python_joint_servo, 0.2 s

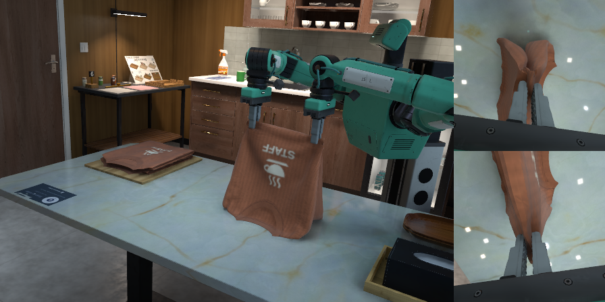R joints 108 -12 -95 50 -72 95 -68, 634 172 1061, 0 0 -100, 76 65 0, 8. L joints 122 65 -105 115 108 -97 0, 490 341 1058, 0 0 -100, 76 65 0, 7. Torso joints 560. Base. Camera 990 1397 1338, -21 -94 -28, -98 20 6
right.servo_j([1.878, -0.211, -1.653, 0.871, -1.254, 1.650, -1.194])
right.gripper.move(0.008)
left.servo_j([2.131, 1.133, -1.832, 2.004, 1.880, -1.696, 0.001])
left.gripper.move(0.007)
torso.move(0.560)
base.move(0.000, 0.000, 0.000)

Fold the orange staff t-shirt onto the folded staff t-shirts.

right.servo_j([1.880, -0.209, -1.655, 0.875, -1.252, 1.649, -1.193])
right.gripper.move(0.005)
left.servo_j([2.132, 1.132, -1.833, 2.006, 1.881, -1.695, 0.003])
left.gripper.move(0.006)
torso.move(0.563)
